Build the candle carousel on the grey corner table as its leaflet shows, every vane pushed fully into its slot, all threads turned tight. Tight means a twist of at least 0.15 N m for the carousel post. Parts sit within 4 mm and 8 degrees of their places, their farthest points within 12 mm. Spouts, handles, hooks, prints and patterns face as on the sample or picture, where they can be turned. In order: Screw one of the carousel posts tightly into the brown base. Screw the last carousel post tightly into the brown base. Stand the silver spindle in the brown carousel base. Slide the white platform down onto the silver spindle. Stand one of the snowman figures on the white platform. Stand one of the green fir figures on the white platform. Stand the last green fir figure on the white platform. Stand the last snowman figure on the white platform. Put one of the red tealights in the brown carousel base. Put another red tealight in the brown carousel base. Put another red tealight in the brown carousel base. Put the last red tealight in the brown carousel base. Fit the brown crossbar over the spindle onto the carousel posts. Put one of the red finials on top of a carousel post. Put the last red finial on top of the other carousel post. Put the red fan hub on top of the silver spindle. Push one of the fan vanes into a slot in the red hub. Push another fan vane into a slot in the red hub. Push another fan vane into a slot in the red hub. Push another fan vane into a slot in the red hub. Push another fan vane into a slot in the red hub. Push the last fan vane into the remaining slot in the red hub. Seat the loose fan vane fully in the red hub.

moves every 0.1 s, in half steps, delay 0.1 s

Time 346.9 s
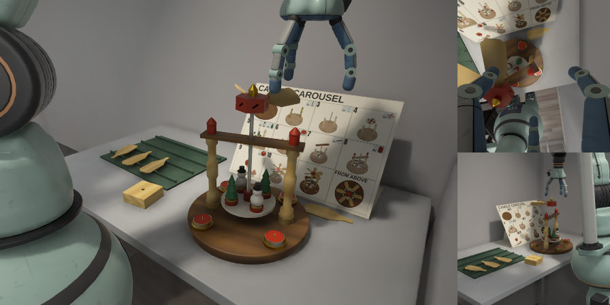C524 R532519376501600500518500402139t500424648i567539648m432539648e457424349

hold
Rt500499500
Rt500501500
R507500509500492500500t500513500i490494500m510494500
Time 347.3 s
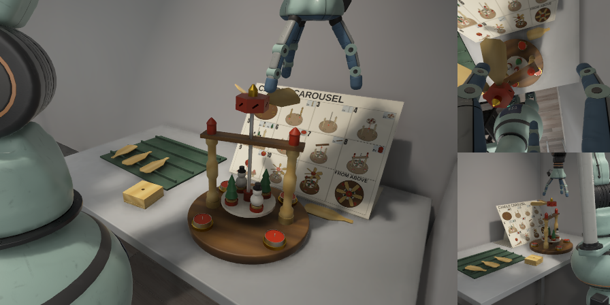C524 R532519376501600500518500402142t500417647i571541647m429541647e457424349

R523500520500476500500
R548496530500456500500t500511499i491495499m508495499
R576488532500438500500t500507500i492495499m508496499
R584508527500426500500t500506500i491495499m509495499
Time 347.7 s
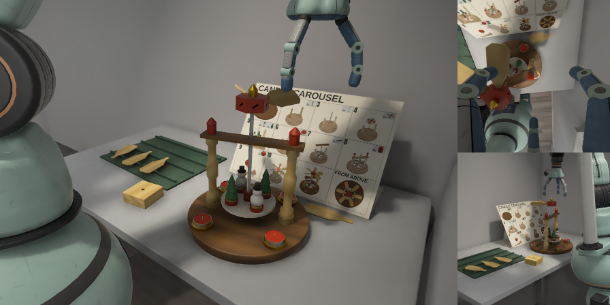C524 R539518380501600500541500409123t500431646i560535647m439535647e465427352

R575548514500422500500t500505500i490494500m509495500
R560582503500420500500t500506500i489494500m510494500
R544596497500420500500t500507500i489494500m510494500
R530602496502420498500t500508500i489494500m510494500
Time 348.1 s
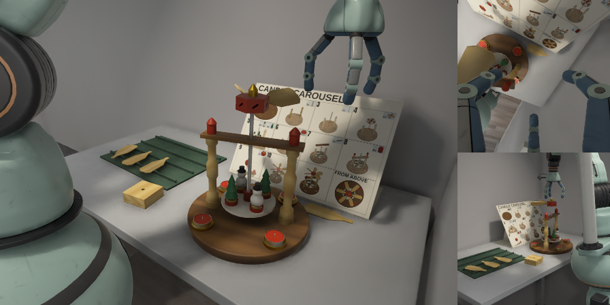C524 R555530383500600500585500447101t500438647i548528646m451529647e481436357

R522604498502420498500t500508500i489494497m510494499
R518604497500422498500t500508500i489494493m510494495
R516608497500420500500t500508500i489494489m510494491
R512606499500420500500t500508500i495497494m506497494
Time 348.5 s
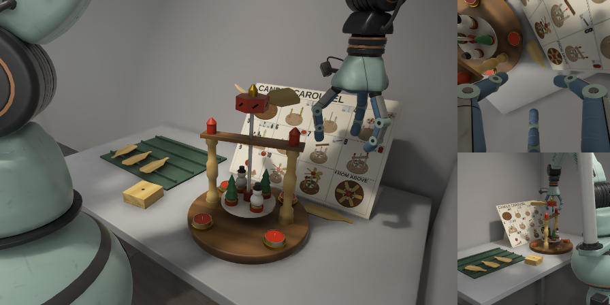C524 R560553382500600500600500504073t500448647i534520642m464521644e492445360

R508608499500420498500t500512494i496498494m504498494
R506608498500420498500t500512491m504498495
R504606498500422500500t500511490
R502588500500438500500t500505494
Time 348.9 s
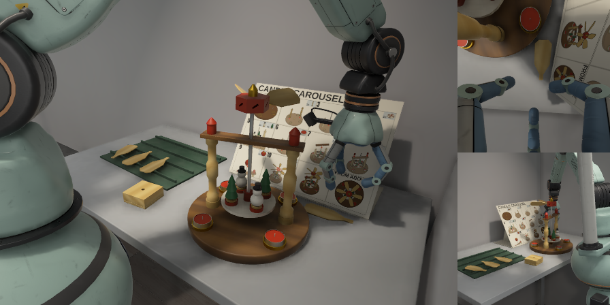C524 R562577382500600500580500560054t500462640i529517635m470517636e503457364

R500566500502460498500t500502497
R500538500502480498500t500501498
R500516498t500501502i496497498m504497498
Rt500499502i501500500m499500500
